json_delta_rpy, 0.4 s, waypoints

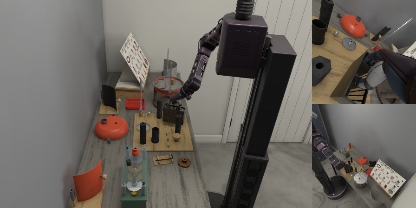R 317 -220 125, -1 0 -100, 100 -10 -1, 38, tips 13 14 104, 20 65 105, 5 65 105, -9 36 47, -18 35 42. Base. Camera 170 1115 983, 16 -84 -52, -98 -20 3

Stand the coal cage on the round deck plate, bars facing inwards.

{"arm": {"position": {"x": 20.6, "y": -14.7, "z": 122.3}, "rotation": {"roll": 0.4, "pitch": -0.6, "yaw": -11.1}, "grip": 0.29, "thumb": {"thumb_x": 3.0, "thumb_y": 29.1, "thumb_z": -8.6}, "index": {"index_x": -1.5, "index_y": -15.8, "index_z": -3.7}, "middle": {"middle_x": -0.3, "middle_y": -15.0, "middle_z": -4.5}, "ring": {"ring_x": -0.2, "ring_y": 0.2, "ring_z": -0.1}, "little": {"little_x": 0.4, "little_y": 0.0, "little_z": -0.1}}, "base": {"forward": -0.1, "left": 0.1, "turn_left": 0.0}}
